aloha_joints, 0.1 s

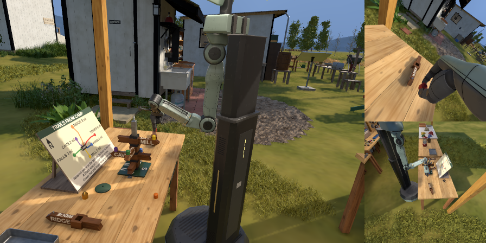R joints -41 -5 121 -41 -109 72, 430 133 172, 3 -1 -100, 67 -74 3, 7, tips 20 37 148, 21 72 151, 8 54 76, -13 52 67. Torso joints 715. Base. Camera -730 1046 740, 66 -67 -33, -70 -71 5
[-0.716, -0.087, 2.119, -0.721, -1.902, 1.264, 0.06, 0.020, 0.037, 0.148, 0.021, 0.072, 0.151, 0.008, 0.054, 0.076, -0.013, 0.052, 0.067, 0.715, 0.000, 0.000, 0.000]

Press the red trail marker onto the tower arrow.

[-0.721, -0.087, 2.117, -0.728, -1.901, 1.268, 0.00, 0.022, 0.054, 0.143, 0.024, 0.055, 0.144, 0.008, 0.054, 0.076, -0.013, 0.052, 0.067, 0.715, 0.000, 0.000, 0.000]
